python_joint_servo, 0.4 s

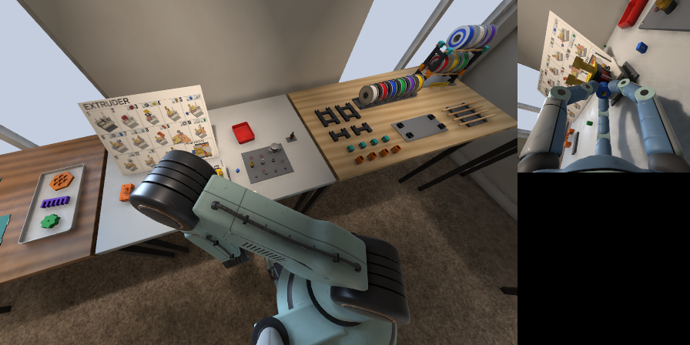R joints -56 59 134 -123 102 11, 349 248 833, 100 0 -9, -9 0 -100, 18, tips 0 -17 146, 14 8 146, -15 8 146. Torso joints 221. Base. Head -17 61. Camera 38 190 1450, 46 -14 -88, -30 -95 0
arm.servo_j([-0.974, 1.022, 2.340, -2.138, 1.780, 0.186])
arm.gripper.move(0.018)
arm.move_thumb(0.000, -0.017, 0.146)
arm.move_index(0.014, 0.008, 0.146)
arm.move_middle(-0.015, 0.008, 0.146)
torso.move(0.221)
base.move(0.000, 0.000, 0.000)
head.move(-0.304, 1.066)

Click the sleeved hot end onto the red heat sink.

arm.servo_j([-0.951, 1.016, 2.328, -2.165, 1.774, 0.167])
arm.gripper.move(0.003)
arm.move_thumb(0.000, -0.007, 0.142)
arm.move_index(0.003, 0.002, 0.140)
arm.move_middle(-0.003, 0.000, 0.140)
